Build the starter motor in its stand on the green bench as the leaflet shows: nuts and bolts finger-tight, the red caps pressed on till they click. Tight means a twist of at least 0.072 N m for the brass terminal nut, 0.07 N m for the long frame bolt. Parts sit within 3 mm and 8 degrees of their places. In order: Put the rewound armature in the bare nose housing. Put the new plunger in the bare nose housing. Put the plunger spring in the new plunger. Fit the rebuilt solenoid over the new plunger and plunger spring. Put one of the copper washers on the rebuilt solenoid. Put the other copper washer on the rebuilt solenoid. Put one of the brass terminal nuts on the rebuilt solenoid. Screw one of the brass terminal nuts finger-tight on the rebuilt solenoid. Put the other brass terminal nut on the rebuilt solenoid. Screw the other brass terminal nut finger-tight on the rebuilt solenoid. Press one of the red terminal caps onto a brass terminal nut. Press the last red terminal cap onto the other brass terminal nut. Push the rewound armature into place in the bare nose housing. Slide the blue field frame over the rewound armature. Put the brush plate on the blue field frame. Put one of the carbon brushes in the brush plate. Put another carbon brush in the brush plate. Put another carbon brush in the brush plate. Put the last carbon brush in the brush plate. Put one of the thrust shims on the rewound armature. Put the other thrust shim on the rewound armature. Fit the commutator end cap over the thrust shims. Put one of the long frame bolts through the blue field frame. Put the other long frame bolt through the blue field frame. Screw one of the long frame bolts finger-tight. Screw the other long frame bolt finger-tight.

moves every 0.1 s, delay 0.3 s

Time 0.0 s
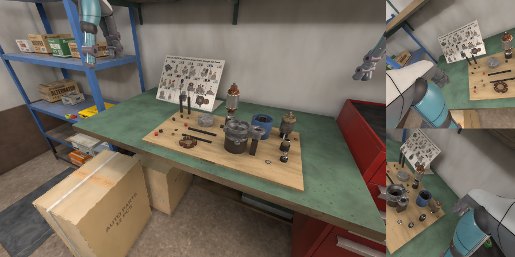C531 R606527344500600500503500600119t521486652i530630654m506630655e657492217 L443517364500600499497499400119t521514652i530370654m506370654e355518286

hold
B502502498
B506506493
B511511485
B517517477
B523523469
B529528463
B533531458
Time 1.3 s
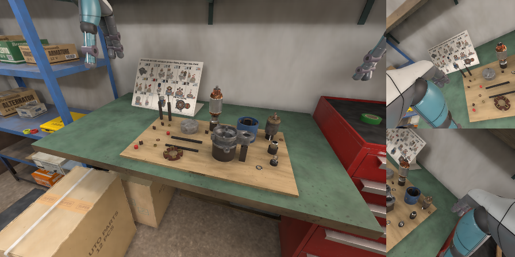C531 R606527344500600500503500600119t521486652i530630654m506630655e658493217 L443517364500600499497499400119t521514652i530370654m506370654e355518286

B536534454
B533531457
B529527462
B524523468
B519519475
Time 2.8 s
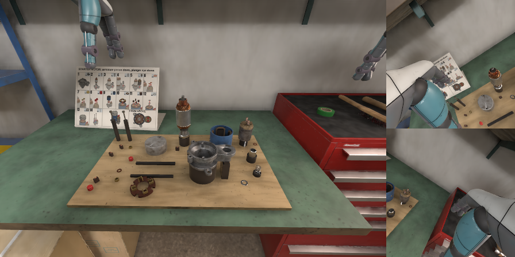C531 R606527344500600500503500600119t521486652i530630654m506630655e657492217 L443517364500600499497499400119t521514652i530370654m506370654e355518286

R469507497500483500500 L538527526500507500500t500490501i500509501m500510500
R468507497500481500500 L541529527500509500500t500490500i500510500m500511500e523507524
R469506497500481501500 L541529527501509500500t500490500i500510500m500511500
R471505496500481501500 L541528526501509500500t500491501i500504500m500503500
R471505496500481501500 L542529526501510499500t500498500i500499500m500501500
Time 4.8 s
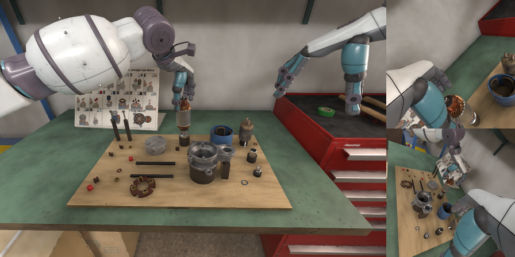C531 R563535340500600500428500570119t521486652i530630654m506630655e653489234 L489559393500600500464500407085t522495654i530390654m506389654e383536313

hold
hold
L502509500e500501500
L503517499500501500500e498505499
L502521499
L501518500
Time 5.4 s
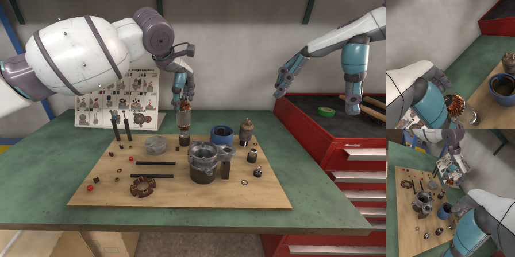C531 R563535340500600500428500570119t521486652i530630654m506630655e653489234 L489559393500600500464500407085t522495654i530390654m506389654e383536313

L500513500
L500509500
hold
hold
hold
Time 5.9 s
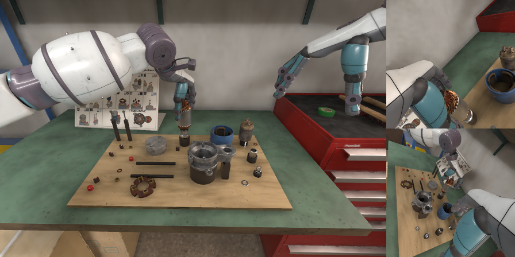C531 R563535340500600500428500570119t521486652i530630654m506630655e653489234 L490568393500600500463500407085t522495654i530390654m506389654e382540312

hold
hold
hold
L501499500
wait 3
Lt500499500i500503500m500502500
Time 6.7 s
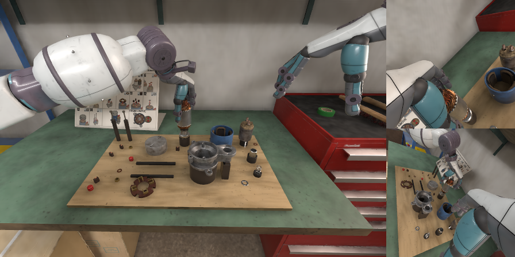C531 R563535340500600500428500570119t521486652i530630654m506630655e653489234 L490569393500600500463500407085t522495654i530390654m506389654e382541313

Lt500496500i500506500m500505500
Li500506500
Lt500496500i500506500m500505500
Lt500496500i500506500m500505500
Li500506500m500505500
Lt500496500i500505500m500505500
Lt499496500i500505500m500505500
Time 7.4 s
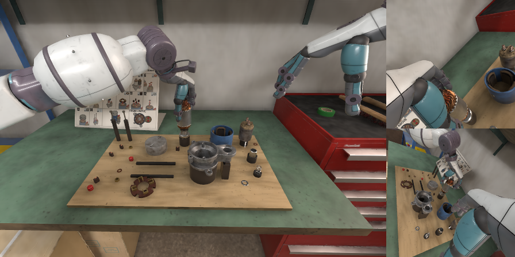C531 R563535340500600500428500570119t521486652i530630654m506630655e653489234 L490569393500600500463500407074t522490654i530397654m506395654e382541313

Lt499496500i500505500m500505500
Lt500496500i500504500m500505500
Lt500496500i500504500m500505500
Lt500496500i500504500m500505500
Lt500495500i500499500m500505500
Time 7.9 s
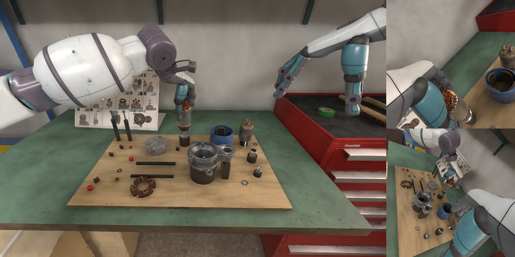C531 R563535340500600500428500570119t521486652i530630654m506630655e653489234 L490569393500600500463500407060t521485653i530405654m506403655e382541313

Lt500495500i500499500m499500500
Lt500495500m500499500
Lt500494499i500504500m500503499
Lt501481497i500513498m500509498
L500500500t503469492i500522495m500514496
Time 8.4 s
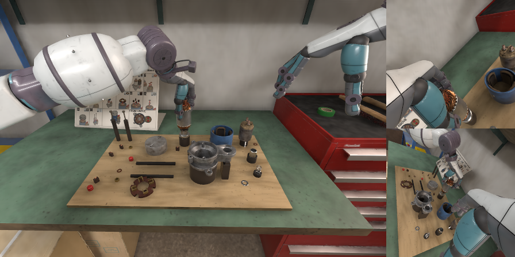C531 R563535340500600500428500570119t521486652i530630654m506630655e653489234 L490569393500600500463500407052t521479654i530406654m506407655e382541313

Lt503465491i500523495m501514496
Lt503464490i499524494m501515496
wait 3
L500496500
L500492500
L500486500
L500479499
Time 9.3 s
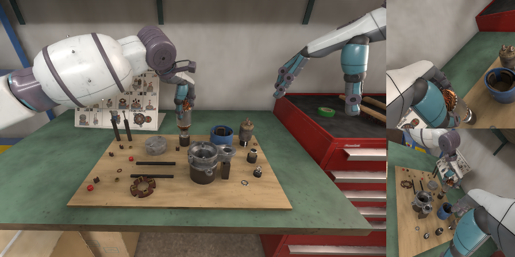C531 R563535340500600500428500570119t521486652i530630654m506630655e653489234 L490569393500600500463500407047t521476653i530409654m506409655e382541313

L501470498
L502461496e502481500
L505459488e501479499
L508462478e501482499
L513467467e501484499
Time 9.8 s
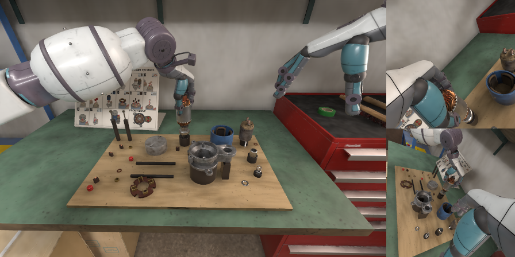C531 R563535340500600500428500570119t521486652i530630654m506630655e653489234 L490562393500600499463500407047t522477653i530409654m505409655e383536313

L515468460e502482499
L516468457e503478499
L517468456e504479499
L517471456e506480500
L517473457e507479500
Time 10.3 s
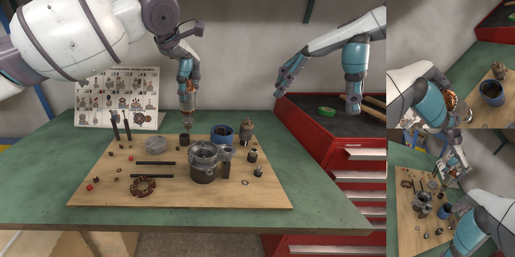C531 R563535340500600500428500570119t521486652i530630654m506630655e653489233 L495545379500600500463500407047t522477653i530409654m505409655e384527312

L517477458e507484501
L516484461e506487501
L512496470e505492501
L507507481e502499501
L503515491499499500500e500505501
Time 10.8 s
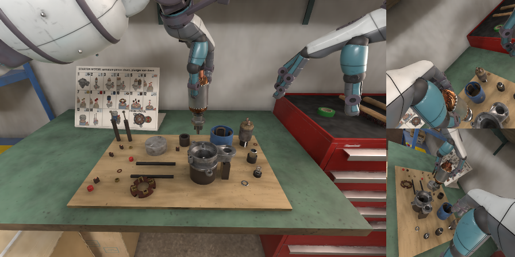C531 R563535340500600500428500570119t521486652i530630654m506630655e653489234 L503534357500600500463500407047t522477653i530410654m505409655e387519312

R499500500 L501513497
L500507499
hold
hold
L500495499
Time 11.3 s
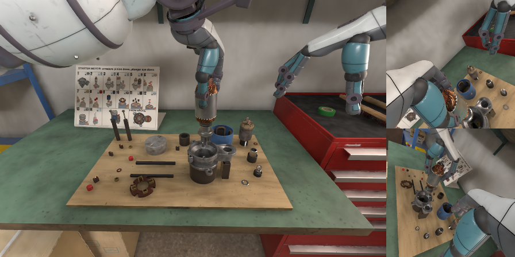C531 R563534340500600500428500570119t521486652i530630654m506630655e653489233 L506539350500600500464500407047t522477653i530410654m505409655e386520312

hold
hold
L500496499501500502500t501464490
L500496498501501503500
L500497497
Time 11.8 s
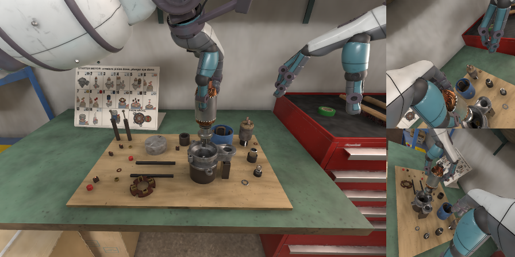C531 R563534340500600500428500570119t521486652i530630654m506630655e653489234 L506540350500600500464500407047t522477653i530410654m505409655e386521312

L500498498501500501500
L500498499
hold
hold
hold
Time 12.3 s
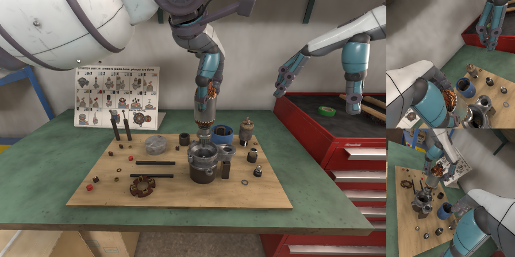C531 R563534340500600500428500570119t521486652i530630654m506630655e653489234 L506540350497600501464500407047t521477653i530410654m505409655e387520313

hold
hold
L500495498
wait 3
L500496499
L500497499
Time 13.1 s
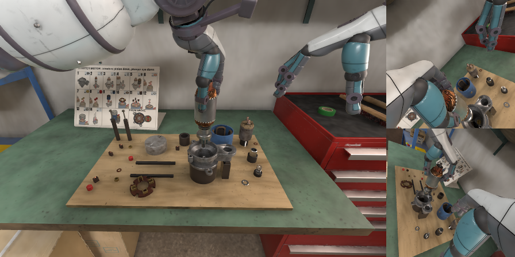C531 R563534340500600500428500570119t521486652i530630654m506630655e653489234 L506540350497600501464500407047t521477653i530410654m505409655e387520313

L500501499
L500505499
L500511499
L500515499
L499518499
L500519499e495510499
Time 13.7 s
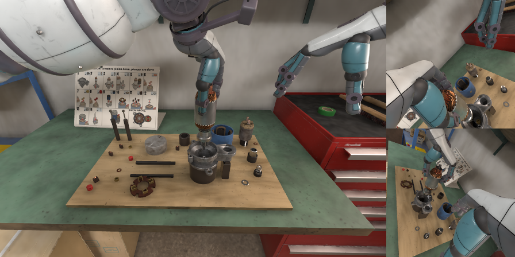C531 R563534340500600500428500570119t521486652i530630654m506630655e653489234 L506544350497600501464500407047t521477653i530410654m505409655e387522313

Re500498500 L500519499e496510499
L500519499e498509500
L500520499e497510500
L501518499e497509500
L500515499e498509500
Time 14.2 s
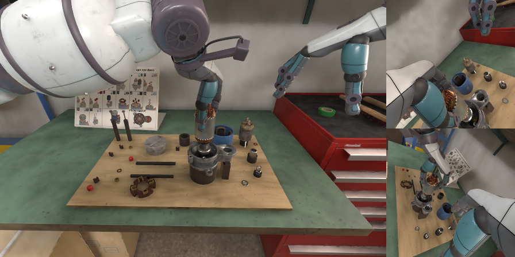C531 R563535340500600500428500570119t521486652i530630654m506630655e653489234 L506556350497600501464500407047t521477653i530410654m505409655e385529313

L500512499e498508500
L500507499e498506500
L500504499e499503500
L500499499500500500500e499501500
Le499499500
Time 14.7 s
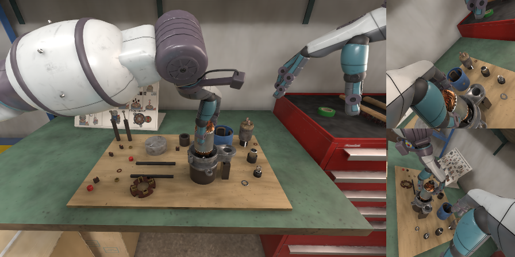C531 R563535340500600500428500570119t521486652i530630654m506630655e653489234 L506566350498600501464500407047t521477653i530410654m505409655e384534313

L500496499
hold
Rt500501501i500499501m500498500 L500500499t501472493i500517496m501512496
Rt500505501i500495501m500495500 Lt500490499i500506499m500504499
Rt500508501i500492501m500492500 Lt500501500i500499500m500499500
Rt500511501i500491500m500490500
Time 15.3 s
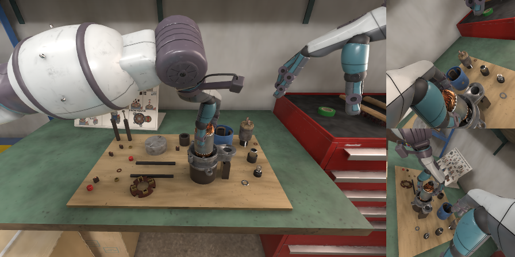C531 R563535340500600500428500570119t521486652i530630654m506630655e653489234 L506566350498600501464500407047t521477653i530410654m505409655e384534313

Rt500512501i500495499m500489500 Li500499500m500499500
Ri500497498m500489500 Lt500500499i500499500m500499500
Ri500496499m500489500 Lt500502500i500497500m500497500
Rt500501498i500493499m500489500 Lt500506500i499493500m500493500
Rt500504499i500491500m500489500 Lt500508500i500490500m500491499
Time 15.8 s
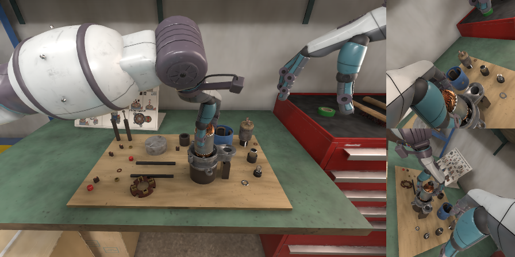C531 R563535340500600500428500570095t521501656i530616655m506616654e653489234 L506566350498600501464500407051t521479653i530407655m505407655e384534313

Rt500508500i500490500m500489500 Lt500508500i500489500m500491499
Rt500510500i500489500m500489500 Li500494500
Rt500511500i500489500m500489500 Li500498500
Rt500510500i500489500m500495500
Rt500510500i500495500m500497500 Li500501500
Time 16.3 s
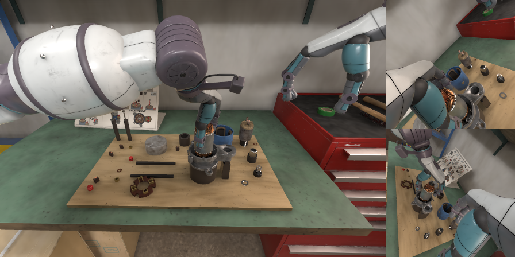C531 R563535340500600500428500570073t522508653i530604655m506599655e653489234 L506566350498600501464500407071t521488653i530395655m505396654e384534313

Rt500509500i500495500m500499500
Rt500506499i500494499m500496499
Rt500499500i500499500m500499500
Rt500501500i501500500
R499501501t500507499i500496500m500499500 L500498500
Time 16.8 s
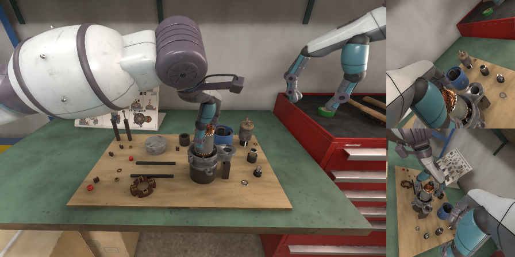C531 R563535340500600500428500570047t522524653i530592655m506591654e653489234 L506566350498600501464500407074t521489653i530395655m505395654e384534313

R497509506500501500500t501517497i500489498m500495499 L500492500
R494519512500502500500t500501500i499500500m500501500 L499482500e501487499
R491528518500504500500t500495501i500505501 L498469500500501499500e499481497
R489533522500506500500 L496458499500502499500
R487536524500507500500 L491457496500503500500
